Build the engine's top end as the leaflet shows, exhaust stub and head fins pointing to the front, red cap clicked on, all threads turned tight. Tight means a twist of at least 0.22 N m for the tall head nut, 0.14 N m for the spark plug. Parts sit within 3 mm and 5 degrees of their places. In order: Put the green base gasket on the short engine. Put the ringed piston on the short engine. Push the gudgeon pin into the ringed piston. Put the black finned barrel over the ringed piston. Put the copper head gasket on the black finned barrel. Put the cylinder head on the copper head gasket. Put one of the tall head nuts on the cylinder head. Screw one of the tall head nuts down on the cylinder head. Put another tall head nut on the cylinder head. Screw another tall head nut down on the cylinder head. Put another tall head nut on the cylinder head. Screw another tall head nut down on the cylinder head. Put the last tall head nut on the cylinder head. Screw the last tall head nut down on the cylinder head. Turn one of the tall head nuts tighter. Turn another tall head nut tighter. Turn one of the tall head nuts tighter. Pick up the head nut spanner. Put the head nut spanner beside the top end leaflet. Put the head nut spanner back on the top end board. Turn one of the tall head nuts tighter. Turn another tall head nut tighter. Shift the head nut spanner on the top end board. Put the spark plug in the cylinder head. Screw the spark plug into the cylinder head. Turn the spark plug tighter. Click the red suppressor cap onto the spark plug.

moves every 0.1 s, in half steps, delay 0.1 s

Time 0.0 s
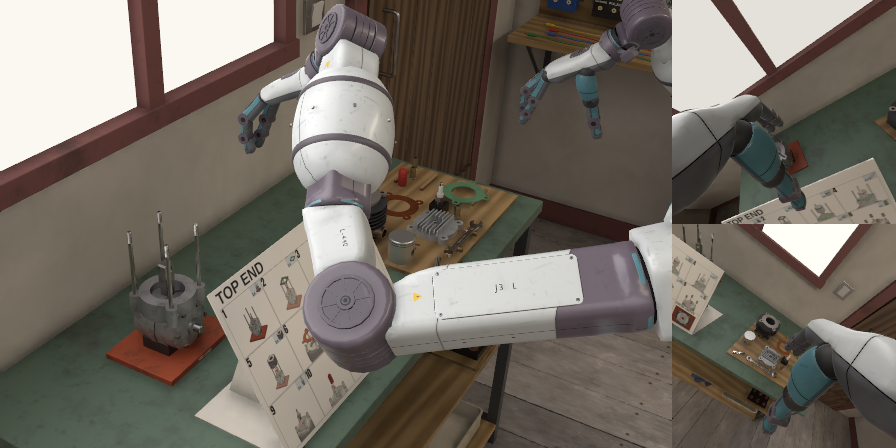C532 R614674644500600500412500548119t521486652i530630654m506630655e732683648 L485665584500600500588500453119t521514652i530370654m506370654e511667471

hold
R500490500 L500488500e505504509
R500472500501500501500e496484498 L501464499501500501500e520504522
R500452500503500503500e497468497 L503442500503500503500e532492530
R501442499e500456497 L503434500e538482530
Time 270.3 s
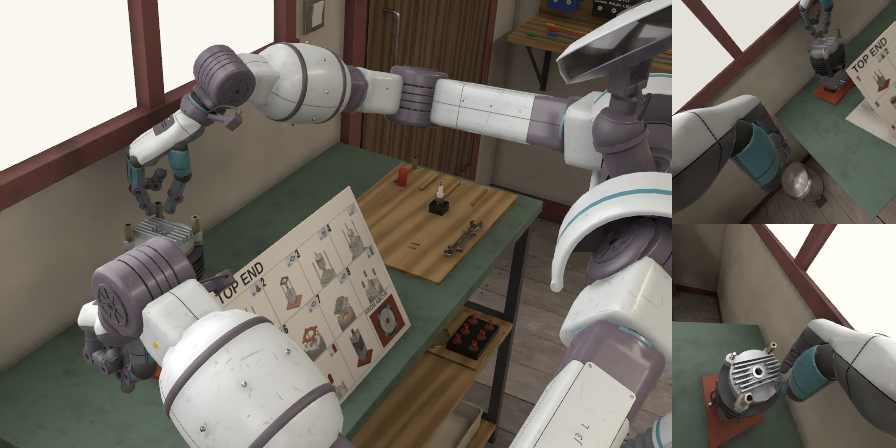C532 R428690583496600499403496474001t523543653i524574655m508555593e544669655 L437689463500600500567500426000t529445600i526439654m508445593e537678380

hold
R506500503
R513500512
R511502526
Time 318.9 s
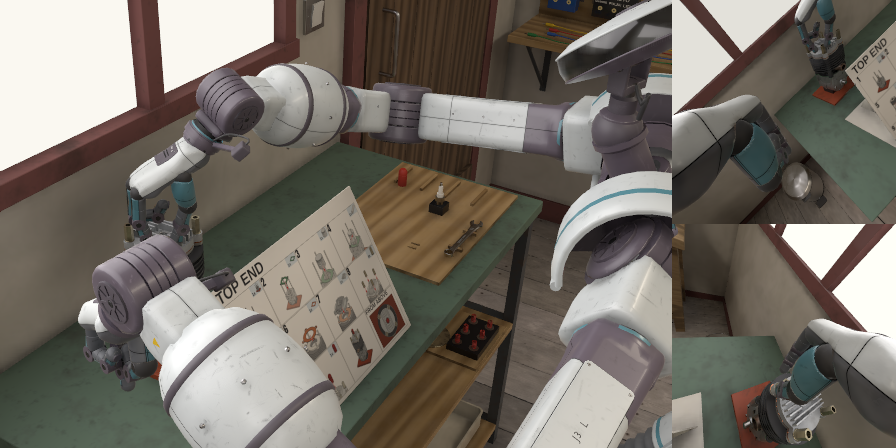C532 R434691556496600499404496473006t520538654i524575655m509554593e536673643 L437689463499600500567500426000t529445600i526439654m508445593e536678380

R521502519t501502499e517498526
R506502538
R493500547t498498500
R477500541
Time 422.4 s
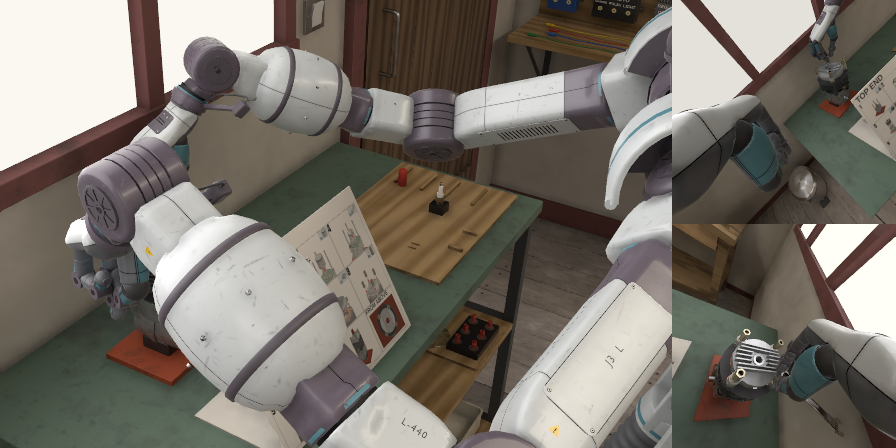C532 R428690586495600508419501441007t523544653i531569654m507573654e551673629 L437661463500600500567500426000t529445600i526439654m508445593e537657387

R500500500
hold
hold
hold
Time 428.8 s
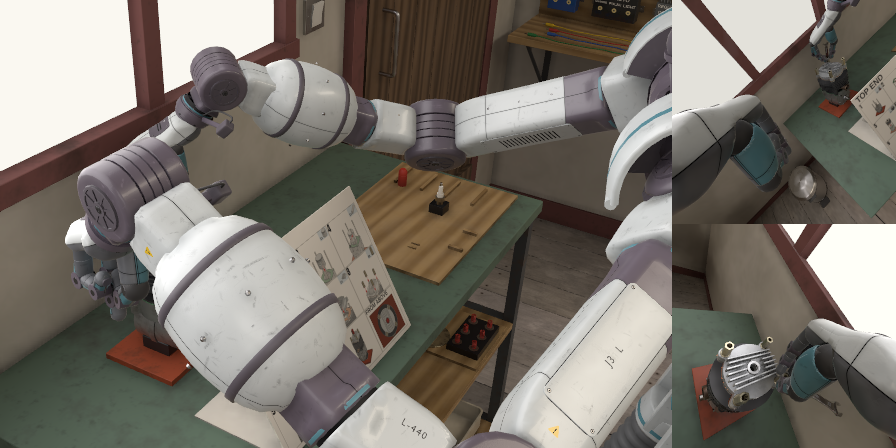C532 R428691586499599510402501481008t520543653i530568653m506575654e552677626 L437661463500600500567500426000t529445600i526439654m508445593e537657387

R500500500500512500500
R500500500500522500500
R500498500501526499500t508530488m501482490
R500498500501524499500
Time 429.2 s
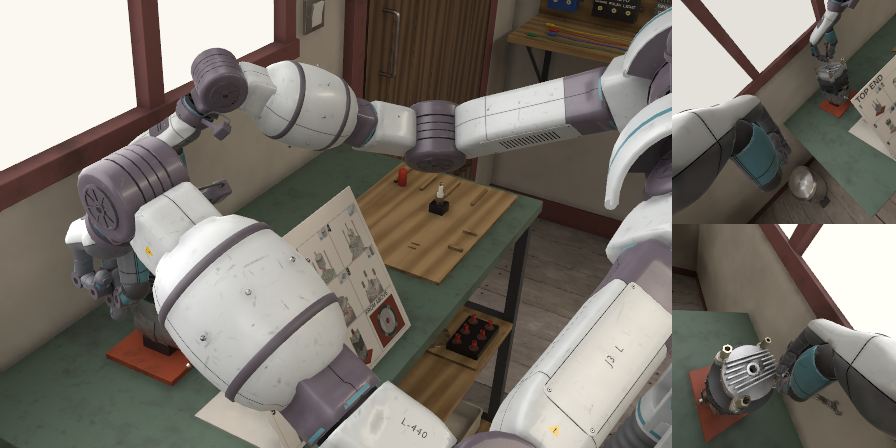C532 R428691586500600510401501488008t519543653i530568653m506575654e552677625 L437661463500600500567500426000t529445600i526439654m508445593e537657387

R500498500
R500498500501506501500
hold
R501498501500502500500
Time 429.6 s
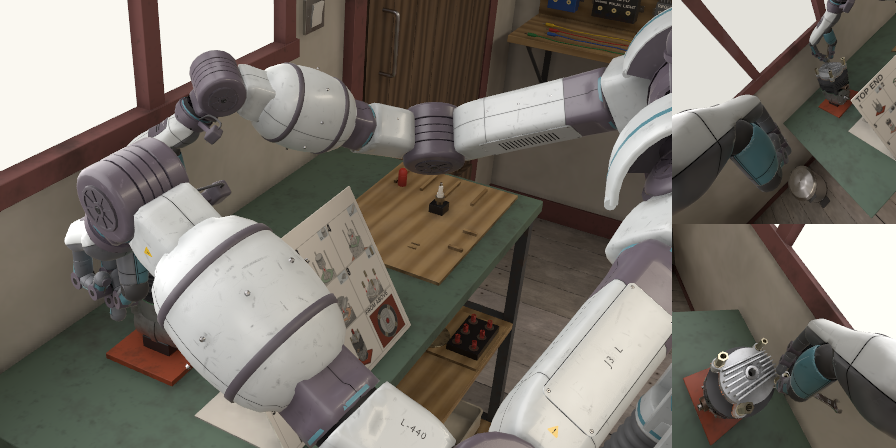C532 R427691585501599510400501498008t519543653i530568653m506575653e551677624 L437661463500600500567500426000t529445600i526439654m508445593e537657387

R500498500500504500500
R500498500500510500500t509530488m501481491
R500498500500518500500
R500498500501524499500
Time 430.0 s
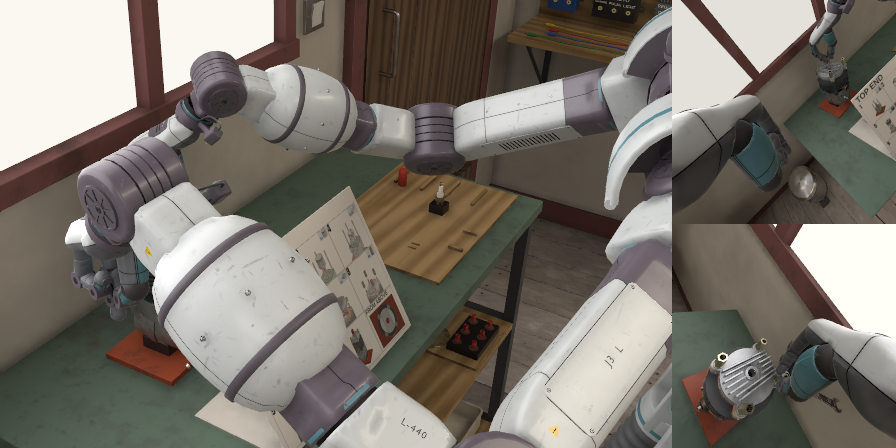C532 R427691585501599510400501500008t519543653i530568653m506575653e551678624 L437661463500600500567500426000t529445600i526439654m508445593e537657387

R499498499501522499500e491492489
R500498500500514500500t510530488
R500498500500508500500
hold
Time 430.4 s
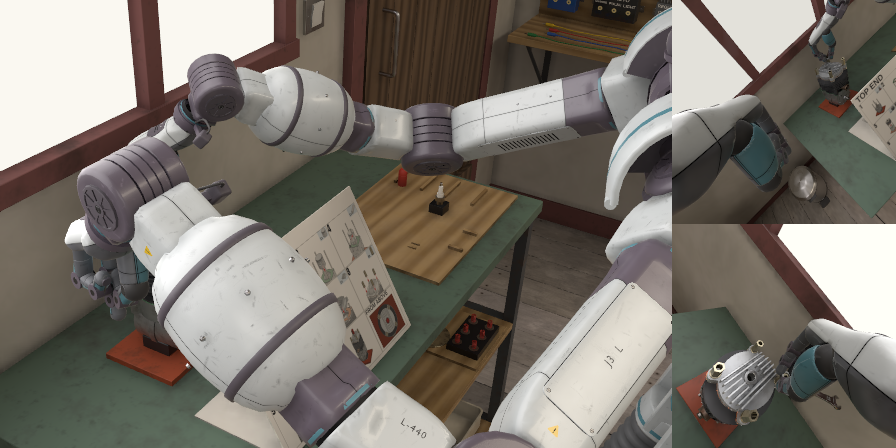C532 R427691585502599510401501513008t519543653i530567653m506575654e550677622 L437661463500600500567500426000t529445600i526439654m508445593e537657387

Rt511531488i499492497
R501500501500500500500
R504500504500490500500t494519491i499488494m501488496
R507500501500478500500i499482492m501489496
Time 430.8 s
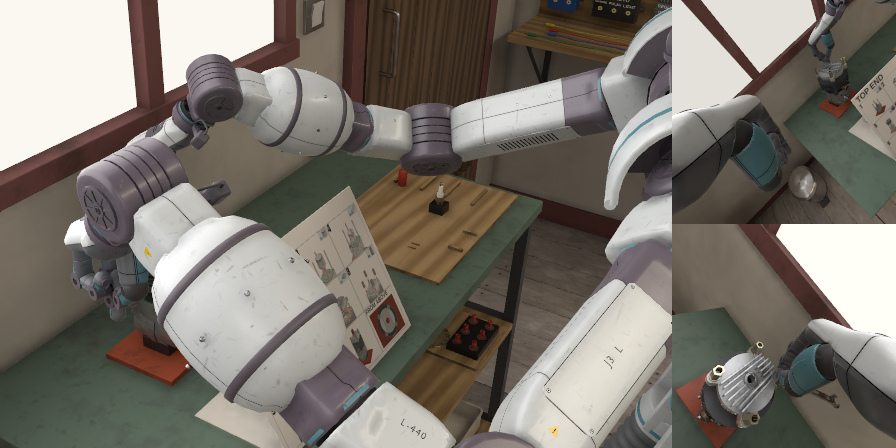C532 R427691585503599510401501514000t533556649i530568653m506574654e549677621 L437661462500600500567500426000t529445600i526439654m508445593e537657387

R510500501500472500500
R510498504499474499500i500480492
R509498502499484499500m500489496
R509496502
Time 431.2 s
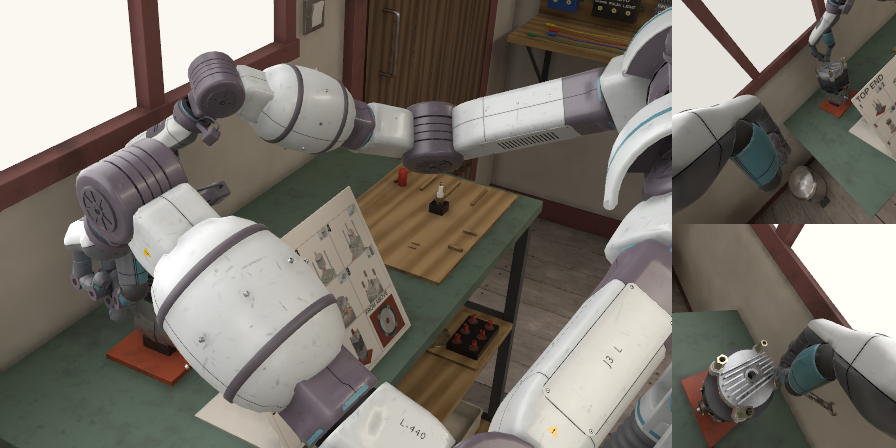C532 R427691585501599511400501499000t533559648i529571654m506572654e551677624 L437661462500600500567500426000t529445600i526439654m508445593e537657387

R509494502500498500500
R507492504t492516493
R507488504i499479491
R507484504
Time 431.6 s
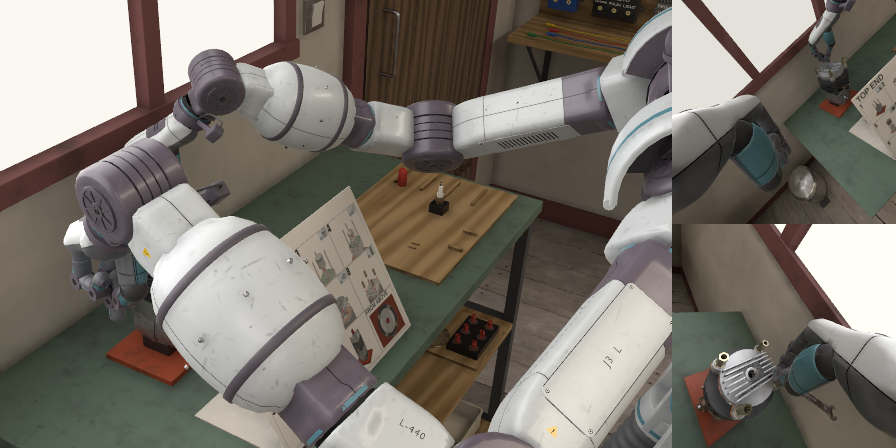C532 R427691585500599510400501494000t533558648i530571654m505572655e551676624 L437661462500600500567500426000t529445600i526439654m508445593e537657387

R507480504i499478491m502488494
R507484504m501490496
R504486504m501489495
Rt494518491
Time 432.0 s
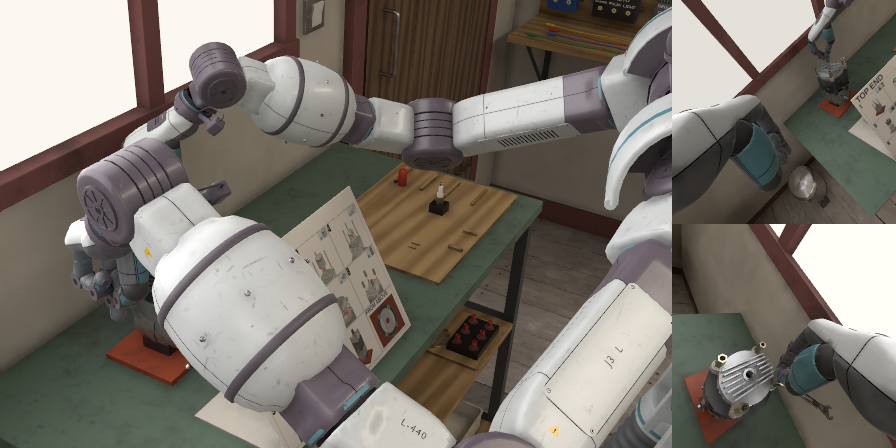C532 R427688585500599510400501494000t531557649i530571655m506567653e550675625 L437661463500600500567500426000t529445600i526439654m508445593e537657387

Ri498478491
Rt490491504i499498500m499506505
Rt491494504i500495500m499504505
Rt492495503i502494500
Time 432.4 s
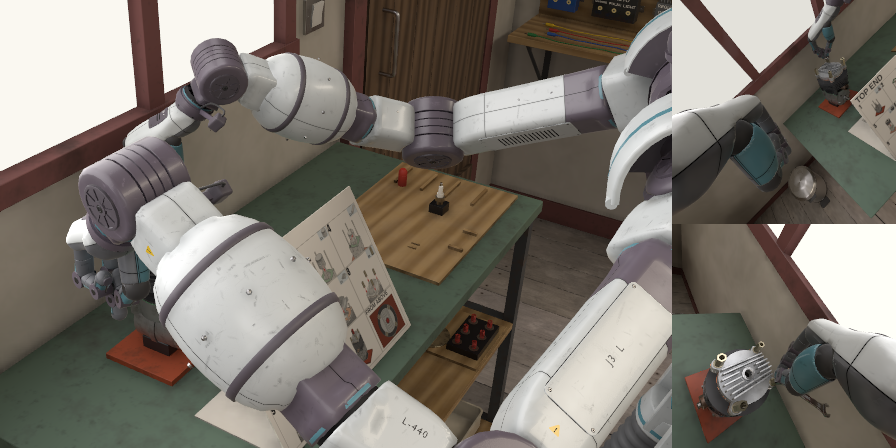C532 R428687586500599510400501494000t529557650i528571655m506561651e550675625 L437661463500600500567500426000t529445600i526439654m508445593e537657387

Rt497503499i501495498m500499500
Rt500507497i500494497m501498498
R500496500t500500499i500501499m500504500 L500500500
R500496500t500489500i500509500m500513500
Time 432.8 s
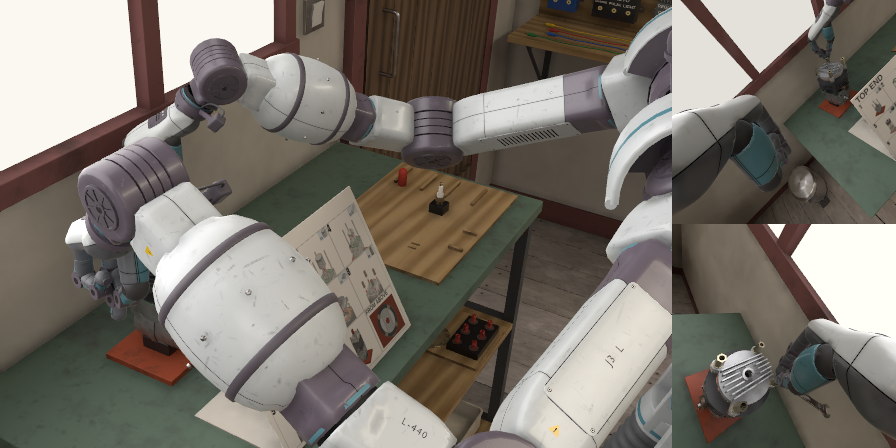C532 R428687586501599510400501494000t522552653i530567654m506563654e550675625 L437661463500600500567500426000t529445600i526439654m508445593e537657387

R500496500t499483501i500513501m500514501
Ri500512501m500513501
Ri500507500
Rm500504500
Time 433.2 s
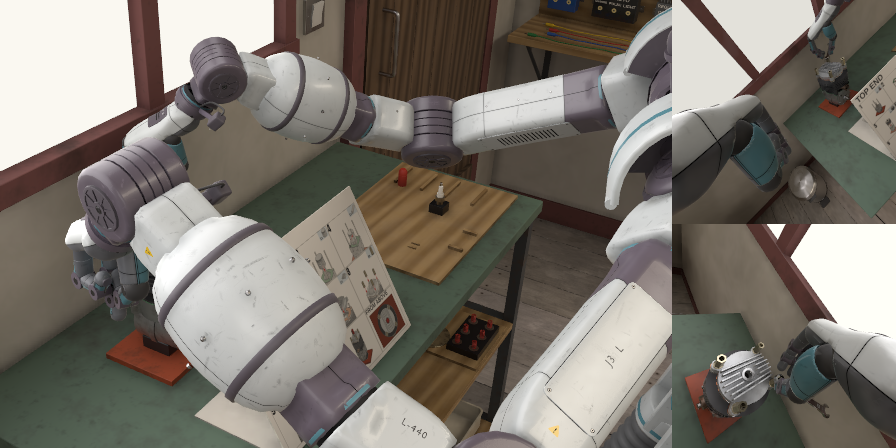C532 R428686586501599510400501494019t521538653i530578655m506577654e550675625 L437661463500600500567500426000t529445600i526439654m508445593e537657387

hold
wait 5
R500498500
hold
hold
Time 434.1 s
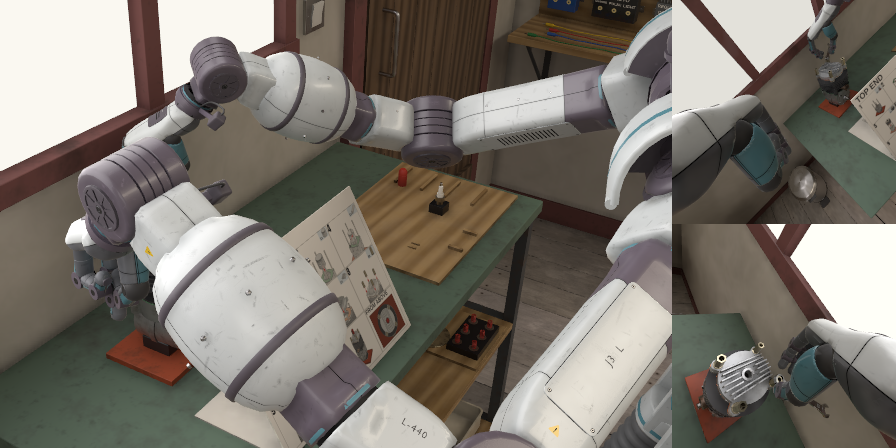C532 R428686586501599510400501494025t521535653i530581654m506581654e550674625 L437661463500600500567500426000t529445600i526439654m508445593e537657387

hold
R500500500497498500500
R500500500494496500500
R499502501494496500500
R500502503493496502500
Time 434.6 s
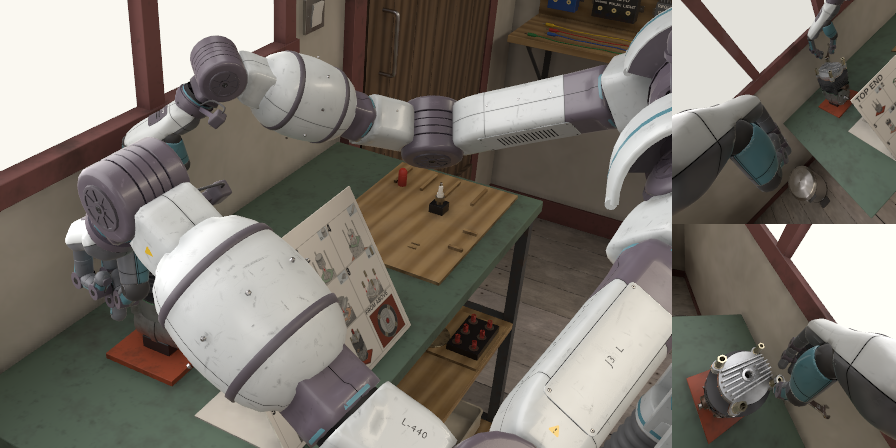C532 R428686585500600508400501493025t521535653i530581654m506581654e550675625 L437661463500600500567500426000t529445600i526439654m508445593e537657387

R500502503493494502500
R500502503493494502500
R499502501494496500500
R500502500494496500500
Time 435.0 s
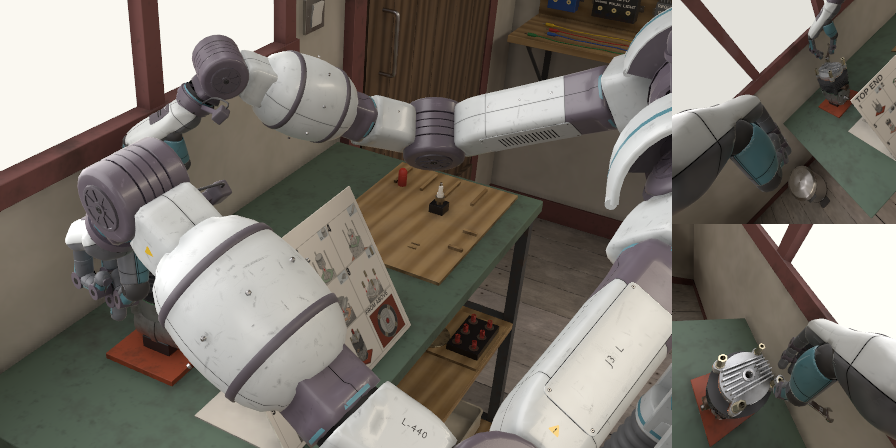C532 R428686586499600504401499489025t521535653i530581654m506581654e551676626 L437661463500600500567500426000t529445600i526439654m508445593e537657387

R500500500493496502500
R500502503493494502500
R500502503494494500500
R499502501494496500500
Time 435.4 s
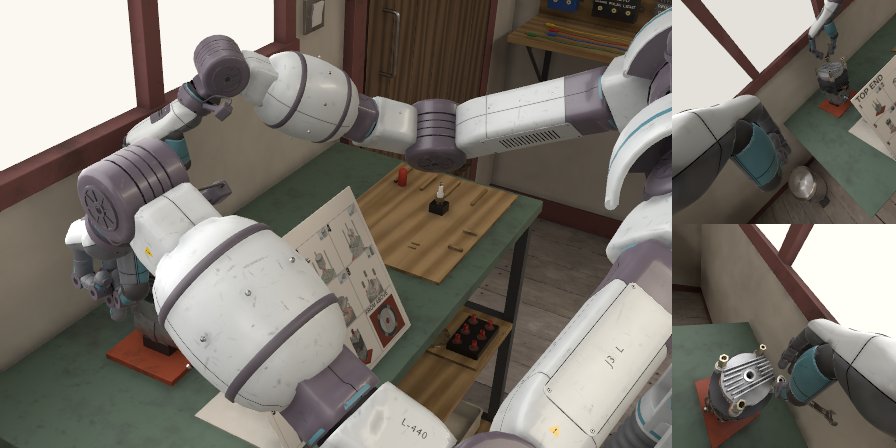C532 R427687586498600499401498486025t521535653i530581654m506581654e552677627 L437661463500600500567500426000t529445600i526439654m508445593e537657387

R500500500493496502500
R500502500493494502500
R500502503494494500500
R499502501493496499500
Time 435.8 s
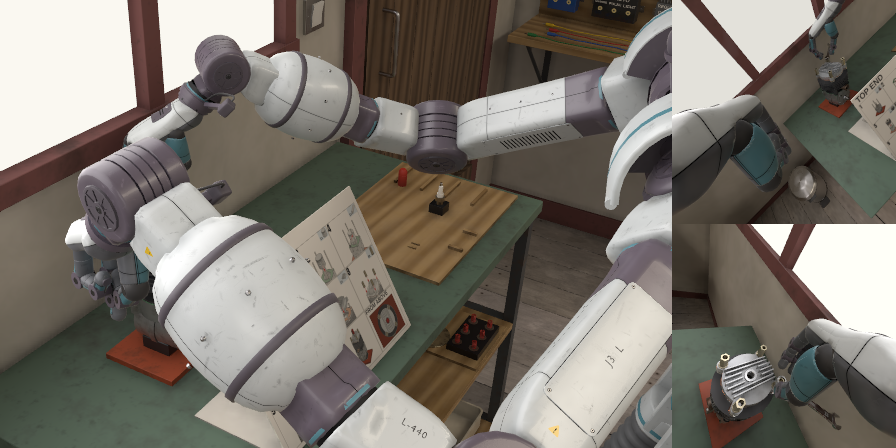C532 R427687586498600495402497482025t521535653i530581654m506581654e553678627 L437661463500600500567500426000t529445600i526439654m508445593e537657387

R499502501492496500500
R500502500493496502500
R501502501494496500500
R501500501494496500500
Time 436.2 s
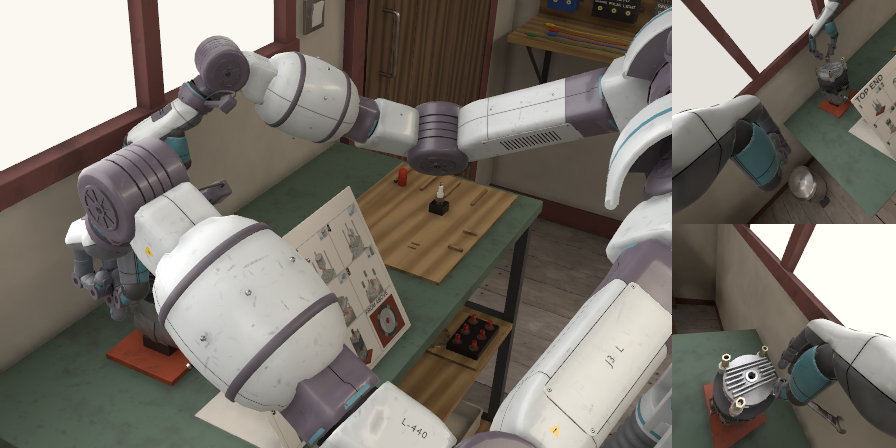C532 R427687586498599490402495479025t521535653i530581654m506581654e554679627 L437661463500600500567500426000t529445600i526439654m508445593e537657387

R500500500496496502500
R500502500
hold
hold
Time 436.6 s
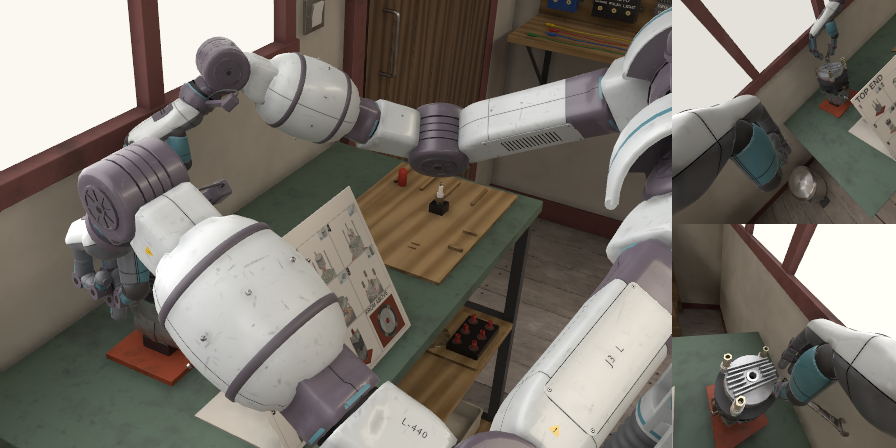C532 R427687586497599487403494477025t521535653i530581654m506581654e554680628 L437661463500600500567500426000t529445600i526439654m508445593e537657387

R500504500
R500510500
R501514501
R500514503
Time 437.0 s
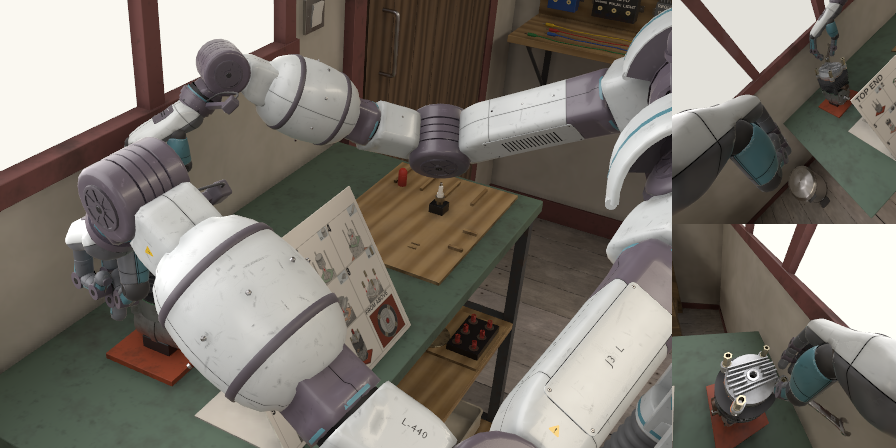C532 R427688586497599487403494477025t521535653i530581654m506581654e555680628 L437661463500600500567500426000t529445600i526439654m508445593e537657387

R501514501
R501514501
hold
hold
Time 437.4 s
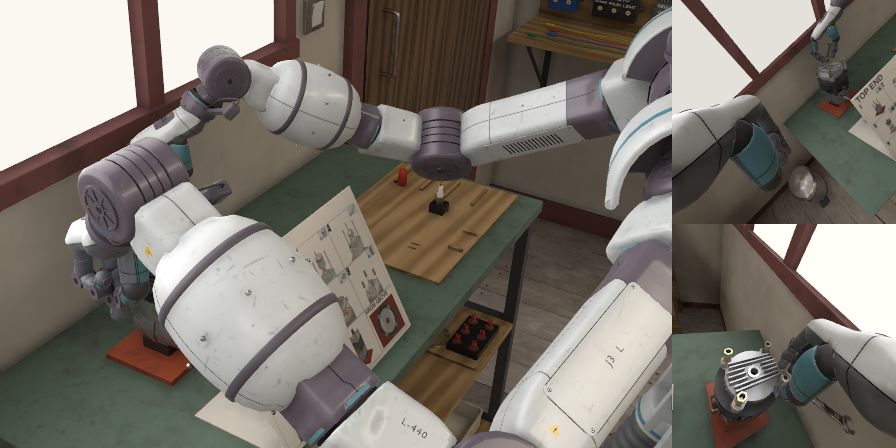C532 R428691586497599487403494477025t521535653i530581654m506581654e556682628 L437661463500600500567500426000t529445600i526439654m508445593e537657387

R500500500
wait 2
R500502500t500504500i500497500m500497500
Rt500506500i500496500m500495500
R500502500i500496500m500495500
Rt500505500i500496500m500495500
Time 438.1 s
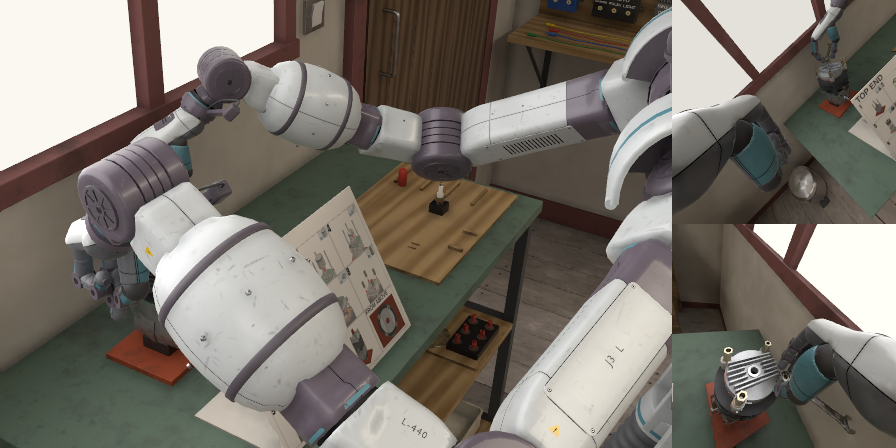C532 R428692586497599487403494477020t521538653i530579654m506579655e556682628 L437661463500600500567500426000t529445600i526439654m508445593e537657387

Rt500504500i500496500m500495500
Rt500499500i500496500m500498500
Ri500496500m500500499
Ri500496500
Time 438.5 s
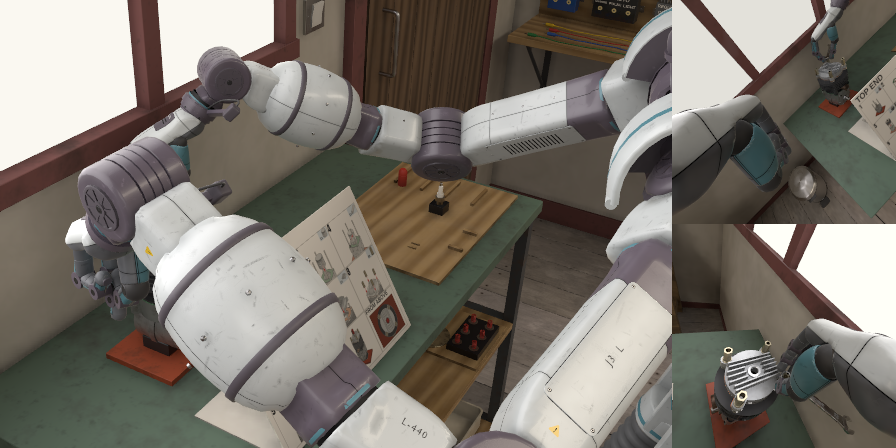C532 R428692586497599487403494477013t521541654i530574654m506575655e556682628 L437661463500600500567500426000t529445600i526439654m508445593e537657387

Ri500495500
Ri500497500
Rt501511497i499494498m500497499
Rt502519494i499490495m500494498
Rt501515496i499492497m500495499
